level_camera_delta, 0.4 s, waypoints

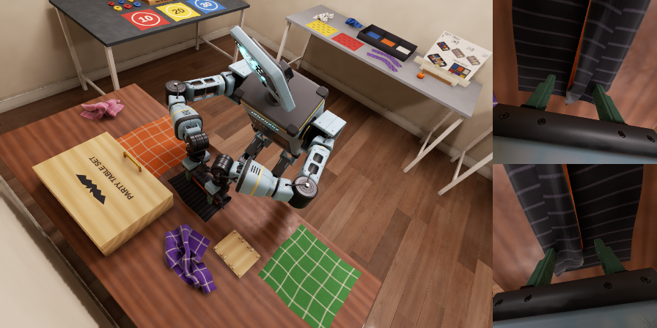R -48 967 705, -1 100 0, -69 -1 -72, 62. L 53 967 600, -1 100 0, 68 0 73, 62. Base. Camera 1005, 15 76 63, 98 -19 0

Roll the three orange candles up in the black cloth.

R500500500500500500460 L500500500500500500460
